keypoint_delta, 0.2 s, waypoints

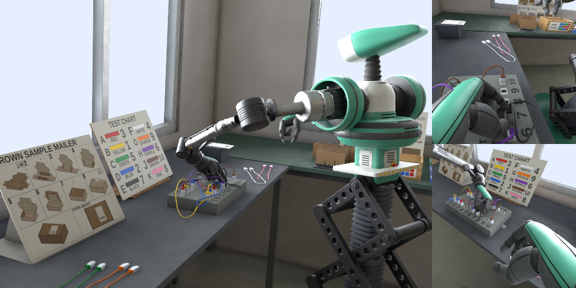R 323 434 2174, -5 87 -50, -100 -1 7, 10, tips 15 29 124, 15 64 125, 7 43 74, -10 41 66, -21 39 60. L 66 576 1997, 63 76 -15, -20 -2 -98, 5, tips 15 -33 124, 16 -62 125, 6 -43 70, -10 -41 64, -21 -39 56. Base. Camera 635, 1 21 98, 100 -6 0

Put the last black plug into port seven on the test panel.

R500500500495500499504500499t500499500i500501500m500500500r500500500l500500500 L496490501500498490504499505t499507501i499498501m500500502r500500502l501500501 B500500500
